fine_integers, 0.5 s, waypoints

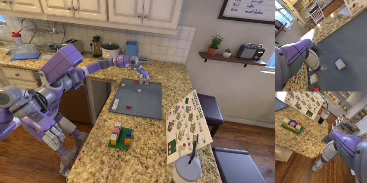R 382 -334 245, 0 0 -100, 100 0 0, 96, tips 15 -12 123, 21 106 124, 4 106 125, -13 107 122. L 600 508 87, -1 0 -100, -99 -16 1, 40, tips 15 -19 124, 23 -75 125, 7 -74 125, -10 -40 66. Base. Camera 811 -610 782, -18 79 -58, 96 27 8
38170,-33442,24528,22208,22208,21,9600,1495,-1205,12306,2111,10567,12423,395,10634,12532,-1254,10670,12162,59971,50849,8689,23807,-20354,-126,4047,1533,-1893,12426,2348,-7451,12546,669,-7430,12495,-977,-4046,6609,0,0,0

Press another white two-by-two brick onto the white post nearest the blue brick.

38202,-33464,24529,22211,22209,3,9600,1492,-1201,12307,2112,10562,12425,393,10631,12533,-1256,10666,12164,60189,61966,8162,23930,-20289,-247,4053,1531,-1904,12427,2343,-7482,12544,673,-7444,12497,-978,-4042,6545,15,-11,1
